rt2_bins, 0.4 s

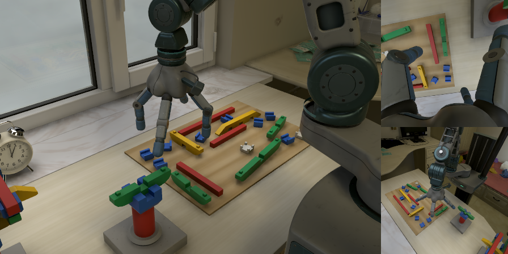R 513 109 149, 0 1 -100, 81 58 0, 133, tips 0 -76 157, 124 0 138, 0 76 157, -124 0 139. Base. Camera -33 565 568, 63 -59 -51, -68 -73 1

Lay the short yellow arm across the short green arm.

0 152 93 100 128 128 70 43 128 128 128 128 128 128 128 128 128 128 128 128 128 128 128
